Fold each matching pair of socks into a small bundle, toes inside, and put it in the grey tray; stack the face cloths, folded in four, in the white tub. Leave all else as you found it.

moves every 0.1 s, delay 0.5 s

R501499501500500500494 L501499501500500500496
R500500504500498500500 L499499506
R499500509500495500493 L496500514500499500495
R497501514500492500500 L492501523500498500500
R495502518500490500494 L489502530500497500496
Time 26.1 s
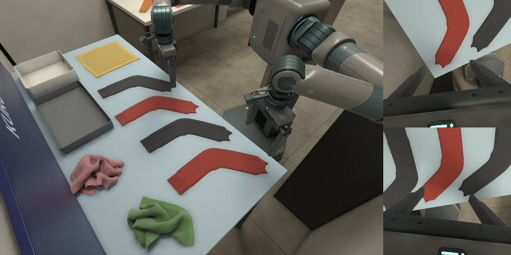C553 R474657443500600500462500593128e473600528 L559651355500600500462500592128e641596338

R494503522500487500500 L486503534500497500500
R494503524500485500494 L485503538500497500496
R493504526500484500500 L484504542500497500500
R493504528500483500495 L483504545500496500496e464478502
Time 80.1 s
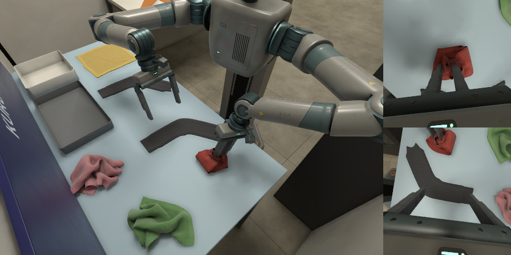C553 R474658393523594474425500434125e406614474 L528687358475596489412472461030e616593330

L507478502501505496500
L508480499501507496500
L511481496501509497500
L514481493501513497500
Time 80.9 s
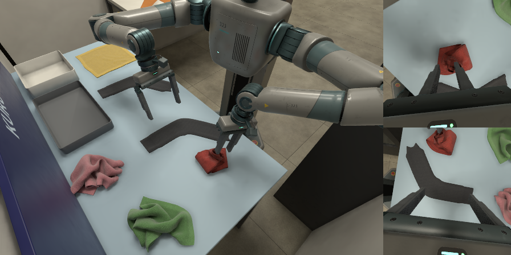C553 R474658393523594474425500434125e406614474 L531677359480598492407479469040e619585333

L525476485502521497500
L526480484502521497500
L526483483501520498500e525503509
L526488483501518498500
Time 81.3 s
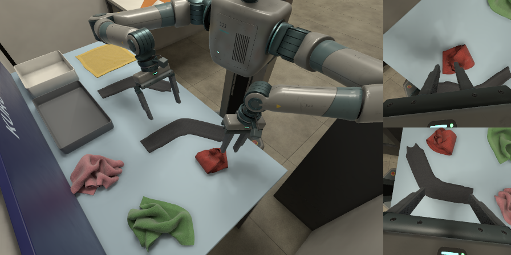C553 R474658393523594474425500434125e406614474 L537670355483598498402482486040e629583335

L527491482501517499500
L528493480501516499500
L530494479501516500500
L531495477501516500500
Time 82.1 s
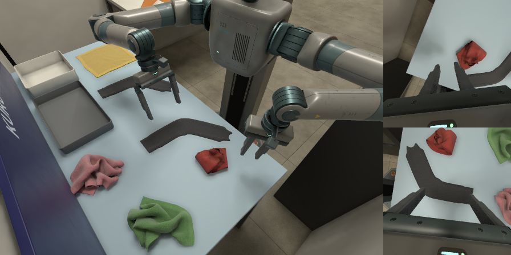C553 R474658393523594474425500434125e406614474 L552662344487599507404486523040e645587341

L519497487501509500500
L513498492
hold
hold
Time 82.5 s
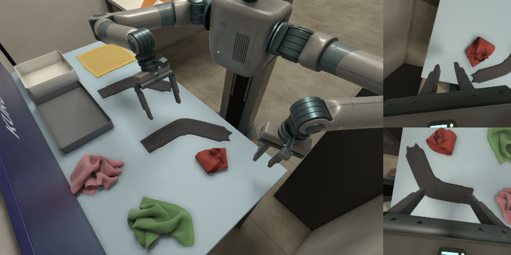C553 R474658393523594474425500434125e406614474 L563661336488599512410484539040e655593345

hold
hold
hold
hold
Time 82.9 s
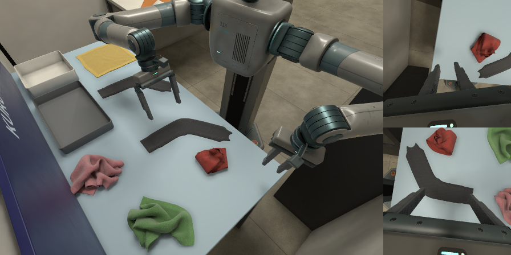C553 R474658393523594474425500434125e406614474 L568660333488598514413483546040e658595346

hold
L499498502
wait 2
R504500498501503500500
R508501494502506500500
R514502489504510500500
R517502486505513500500
R520503483506516500500e515490466
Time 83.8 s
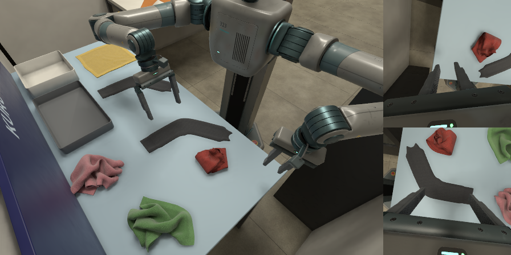C553 R474658393523594474425500434125e406614474 L568660333488598513413483546040e658595346

R522503482507517500500e518490463 Le499496500
R524503480507519500500
R526503479507520500500
R527504478507521500500
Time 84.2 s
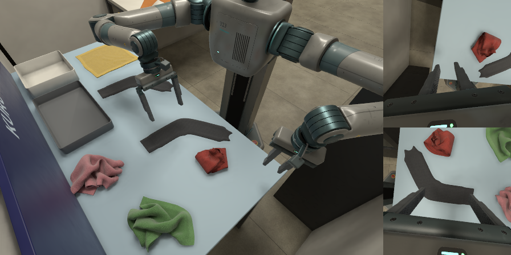C553 R477658391521595475421502439125e408614471 L568660333488598513413484546040e658595346

R528504477508521499503
R528504478508522499500
R528504478508522499500
R526505479507522500500
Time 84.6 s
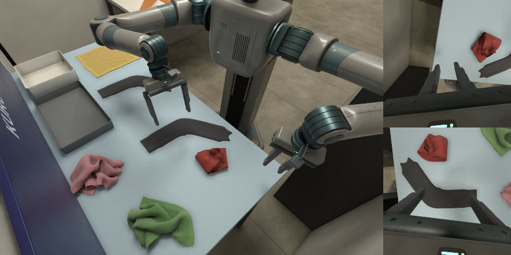C553 R484660385517596479411506455125e413611460 L568660333488598513413483546040e658594346

R525505480506522500500
R523505482505521500500
R522505483505521500500
R520505485504520500500
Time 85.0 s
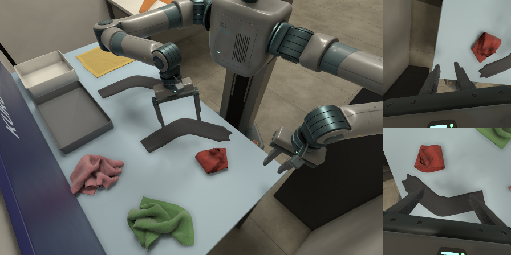C553 R493661376513598485403510480128e423608444 L568660333489598513413484546040e658594346

R519505486504521501500
R518505487503521501500
R517506487503522501500
R517506488503522501500
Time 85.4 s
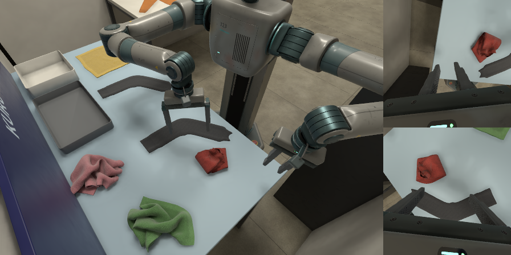C553 R500663371510599489401510501128e430608437 L568660333489598513413484546040e658594346

R517507488503523501500
R518507488503523501500e526498481
R517508488503524501500
R517508489503524501500
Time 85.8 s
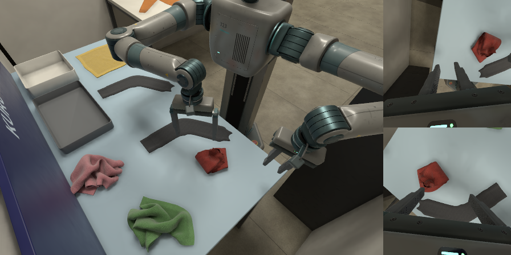C553 R506665366507599492404509526128e439607428 L568660333488598513413484546040e658594346

R516509490503523501500
R515509491503522501500
R514510491503520501500
R513510492503519501500
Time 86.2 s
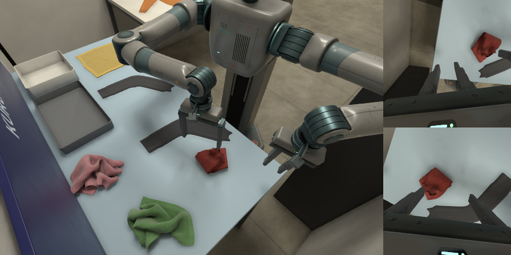C553 R511667362504600494412507546128e444607424 L568660333489598513413484546040e658594346

R511510493502517501500
R510510495502515501500
R508511496501512501500
R507511497501509501500
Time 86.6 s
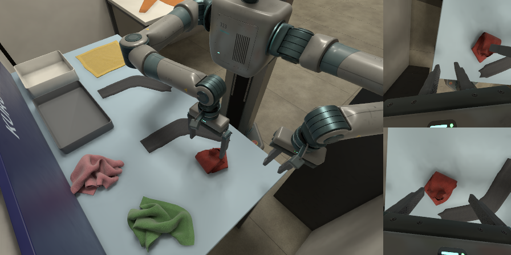C553 R516670358502600497425504567128e452607419 L568660333488598513413483546040e658594346

R504512498500506500500
R503514499500504500500
R501516500
R500518501
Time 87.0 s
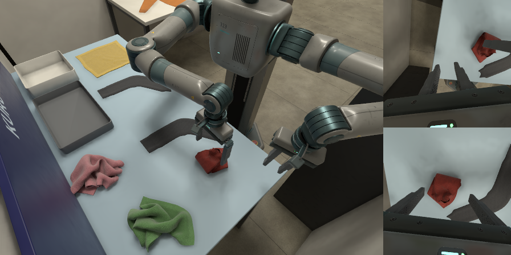C553 R519674356500600500439501579128e457609416 L568660333488598513413483546040e658594346

R500519501
R500521502
R500522502e503512499
R500522501e502511500
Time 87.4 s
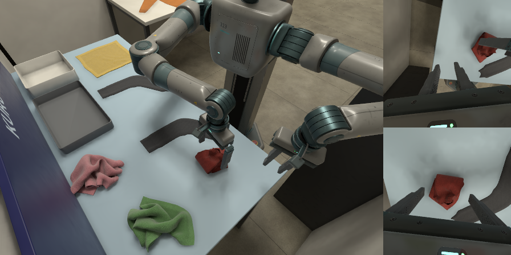C553 R521678355500600500444500583128e460611415 L568660333488598513413483546040e658594346

R500520501
R500518502
R500514501
hold
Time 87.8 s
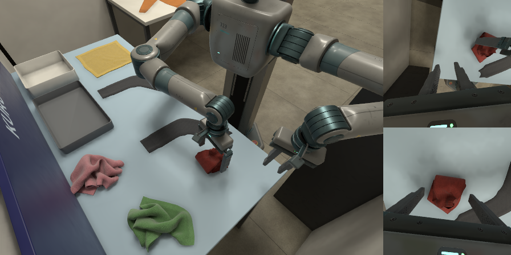C553 R521685355500600500445500583128e460616415 L568660333488598513413483546040e658594346

R500504501
R500501502
hold
hold
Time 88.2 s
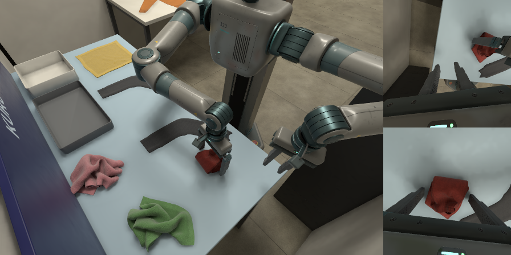C553 R521691355500600500445500583128e460618415 L568660333488598513413483546040e658593346

hold
R500499501500500500496
R500500501
R500500501500500500496
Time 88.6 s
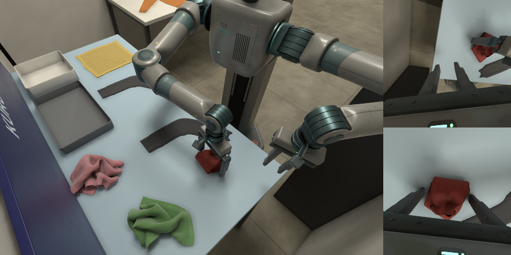C553 R521692355500600500445500583128e461620415 L568660333488598513413483546040e658593346

hold
R500500502500500500496
hold
R500500502500500500496
hold
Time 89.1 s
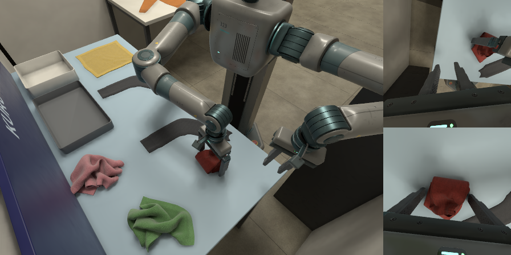C553 R521693355500600500445500583121e461620415 L568660333488598513413483546040e658593346

R500499501500500500496
hold
hold
R500499501500500500496
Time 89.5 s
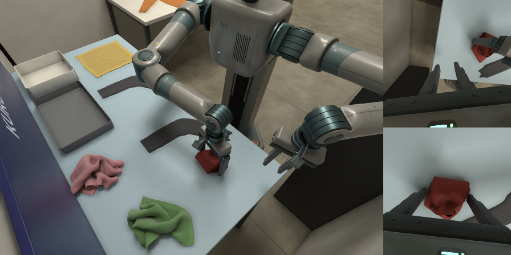C553 R521693355500600500445500583114e460620415 L568660333488598513413483546040e658593346

hold
R500500501500500500496
hold
R500500502500500500497
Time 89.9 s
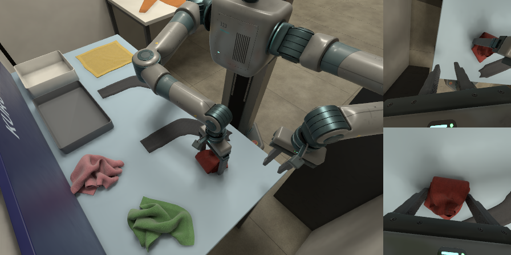C553 R521693355500600500445500583109e460620415 L568660333488598513413483546040e658593346

hold
R500499502500500500496
hold
R499499501500500500496
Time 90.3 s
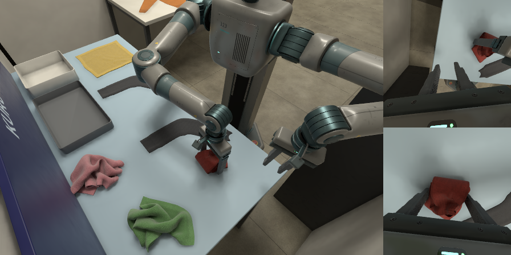C553 R521693355500600500445500583101e460620415 L568660333488598513413483546040e658593346

hold
hold
hold
R500500501500500500496
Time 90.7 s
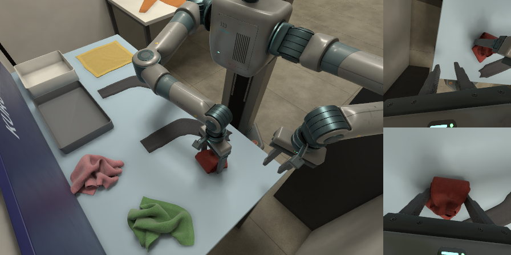C553 R521693355500600500445500583094e460620415 L568660333488598513413483546040e658593346

hold
R500500502500500500496
hold
R500500502500500500497
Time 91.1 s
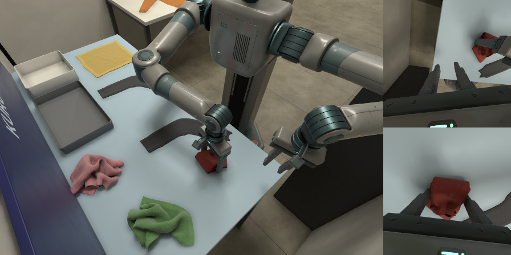C553 R521693355500600500445500583090e460620415 L568660333488598513413483546040e658593346

hold
R500499502500500500496
hold
R500499501500500500496
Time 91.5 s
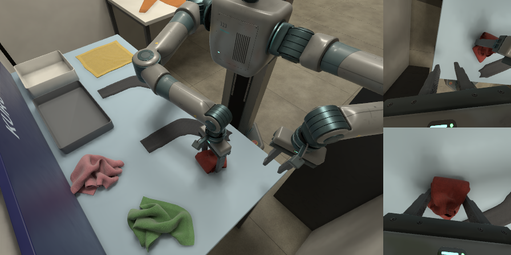C553 R521693355500600500445500583083e460620415 L568660333488598513413483546040e658593346

hold
R500499501500500500496
hold
R500500502500500500496
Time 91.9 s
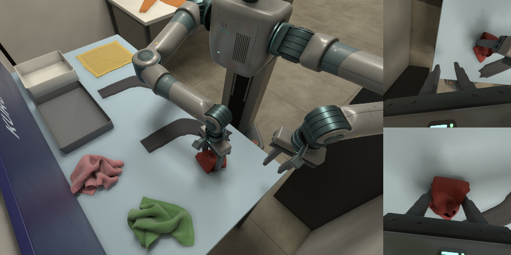C553 R521693355500600500445500583077e460620415 L568660333488598513413483546040e658593346

hold
R500500502500500500497
hold
R500499501500500500496
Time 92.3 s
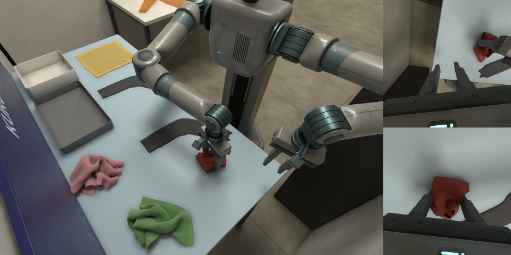C553 R521693355500600500445500583069e460620415 L568660333488598513413483546040e658593346

hold
R500499501500500500496
hold
R500500501500500500496
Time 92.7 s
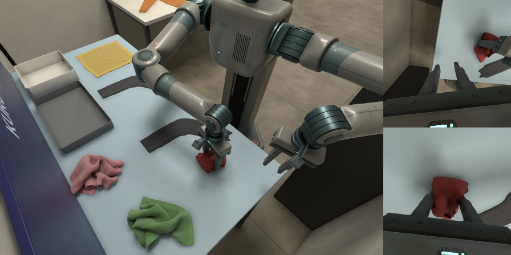C553 R521693355500600500445500583063e460620415 L568660333488598513413483546040e658593346

hold
R500500501500500500496
hold
R500500502500500500497
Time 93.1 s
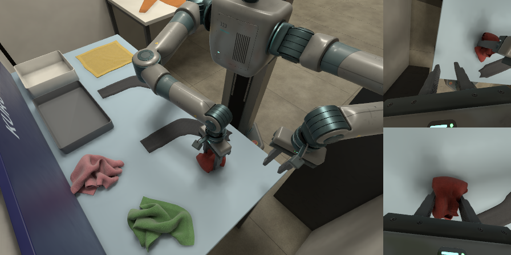C553 R521693355500600500445500583056e460620415 L568660333488598513413483546040e658593346

hold
R500500502500500500496
hold
R500499502500500500496
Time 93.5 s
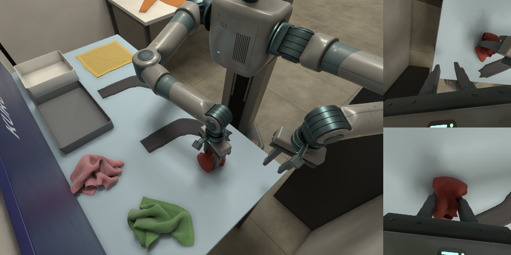C553 R521693355500600500445500583049e461620415 L568660333488598513413483546040e658593346

hold
R500499501500500500496
hold
R500500501500500500496
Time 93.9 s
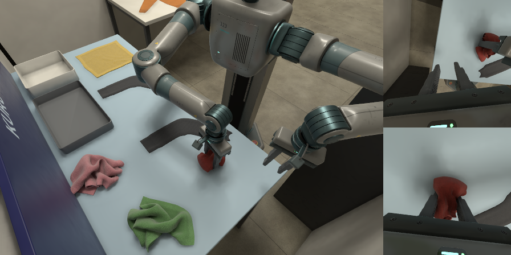C553 R521693355500600500445500583043e460620415 L568660333488598513413483546040e658593346

hold
R499500502500500500496
hold
R499500501500500500496
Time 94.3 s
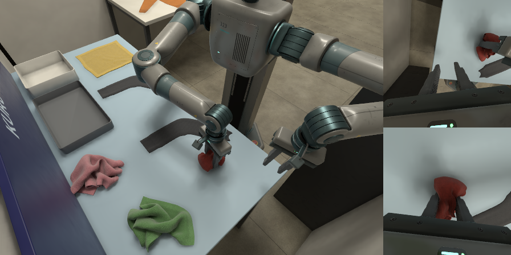C553 R521693355500600500445500583037e460620415 L568660333488598513413483546040e658593346

R500500501
R500500501500500500496
hold
R500500501500500500496
